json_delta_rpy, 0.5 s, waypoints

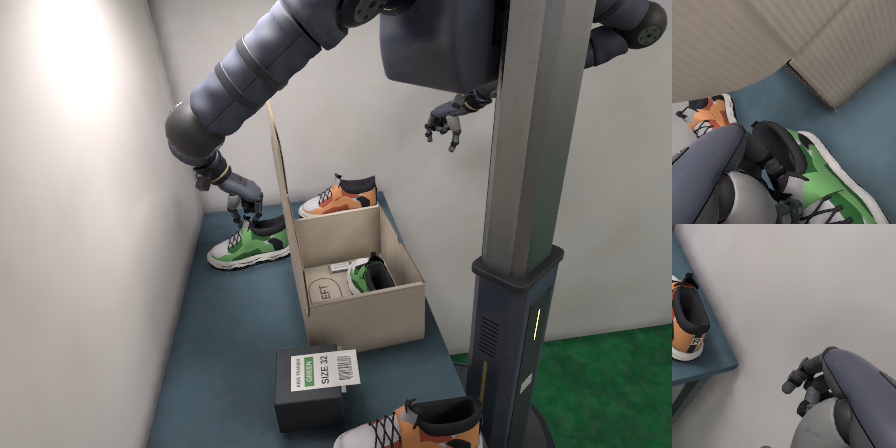R 270 -261 192, 14 0 -99, 99 0 14, 37, tips 15 11 124, 15 83 125, 6 44 74, -10 40 66, -21 39 59. L 466 251 104, 16 6 -98, 54 83 14, 4, tips 15 -32 124, 16 -59 125, 7 -44 67, -9 -40 59, -21 -40 54. Base. Camera -476 743 718, 66 -54 -53, -67 -74 -8

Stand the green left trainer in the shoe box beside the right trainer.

{"right": {"position": {"x": 0.1, "y": 0.0, "z": -0.1}, "grip": 0.39, "index": {"index_x": 0.1, "index_y": -0.2, "index_z": 0.0}, "middle": {"middle_x": 0.0, "middle_y": 0.2, "middle_z": -0.6}, "ring": {"ring_x": -0.1, "ring_y": 0.0, "ring_z": 0.1}, "little": {"little_x": 0.2, "little_y": -0.1, "little_z": -0.1}}, "left": {"position": {"x": 14.7, "y": -10.6, "z": 49.7}, "rotation": {"roll": -0.5, "pitch": 0.5, "yaw": -0.1}, "grip": 0.00, "thumb": {"thumb_x": 2.8, "thumb_y": -24.1, "thumb_z": -9.5}, "index": {"index_x": 5.0, "index_y": 24.6, "index_z": -10.9}, "middle": {"middle_x": 0.1, "middle_y": -1.1, "middle_z": -4.3}, "ring": {"ring_x": -1.0, "ring_y": -1.0, "ring_z": -2.1}, "little": {"little_x": -0.1, "little_y": -1.3, "little_z": -2.5}}, "base": {"forward": 0.1, "left": 0.0, "turn_left": 0.0}}
